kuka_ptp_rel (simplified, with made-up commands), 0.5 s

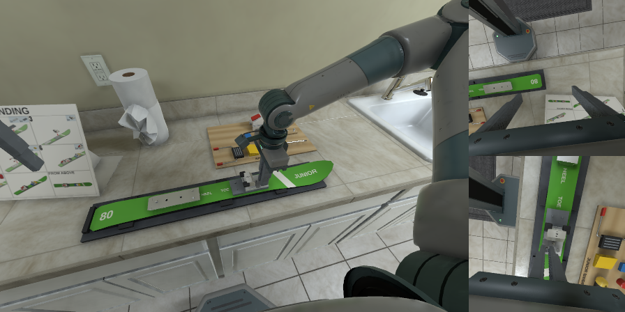R joints 118 40 -123 134 -85 65 -4, 438 -189 62, 0 0 -100, 100 1 0, 10. L joints 123 67 -92 120 -64 108 -123, 439 374 274, 0 0 -100, 0 100 0, 128. Torso joints 713. Base. Head -14 46. Camera 133 -18 525, 67 -16 -72, -23 -97 0

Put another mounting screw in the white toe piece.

R: PTP_REL {A1 -0.99, A2 -0.08, A3 -0.36, A4 0.04, A5 -1.35, A6 -0.34, A7 0.56}
R: GRIP(0.0)
